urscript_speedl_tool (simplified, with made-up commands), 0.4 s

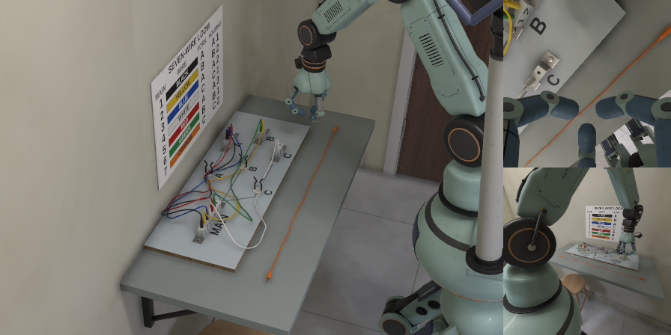R 174 1133 1708, -1 100 -1, 99 1 -15, 20, tips 0 -18 133, 16 9 133, -16 9 132. Base. Camera 1254, 1 61 79, 100 -2 0

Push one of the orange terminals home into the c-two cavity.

speedl(in_tool([0.197, 0.124, 0.038, -0.01, 0.00, 0.39]), a=5)
rq_move(219)
set_thumb([0.000, 0.000, 0.000])
set_index([0.000, 0.000, 0.000])
set_middle([0.000, 0.000, 0.000])
set_base([0.000, 0.000, 0.000])
